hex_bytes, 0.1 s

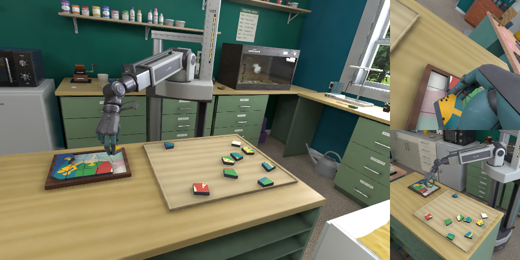R -284 420 759, 1 100 1, 8 1 -100, 51, tips 15 13 122, 24 78 123, 6 79 123, -8 29 64, -17 31 56. Base. Camera 490, 4 38 92, 100 -9 0

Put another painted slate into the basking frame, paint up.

71B84C8017FB7FD8DB9D8800800800800800800800800800800800800800800800800800800
